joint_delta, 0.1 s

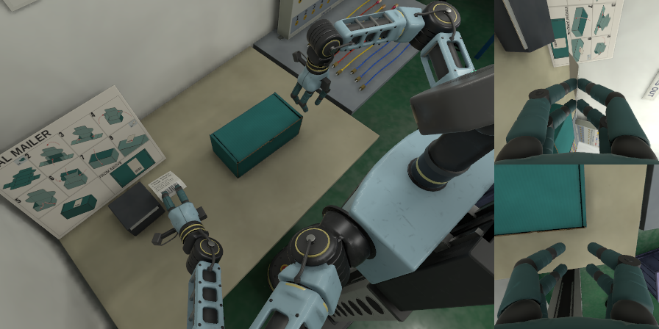R joints 102 42 -90 112 -79 94 -14, 418 -120 1032, 0 0 -100, -9 -100 0, 30, tips 19 -23 131, 19 23 131, -19 23 131, -19 -23 131. L joints 57 114 -92 140 -47 -23 -52, 441 360 994, 94 -15 -31, 30 -5 95, 0, tips 19 7 130, 19 -5 130, -19 -6 131, -19 6 131. Torso joints 691. Base. Camera 74 395 1722, 37 -30 -88, -64 -77 -1

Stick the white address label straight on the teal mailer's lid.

R500496500498500500501501t500500500i500500499m500500500r500500499 L502499498497497502504500t500493497i500512494m500512495r500486494 B500500500
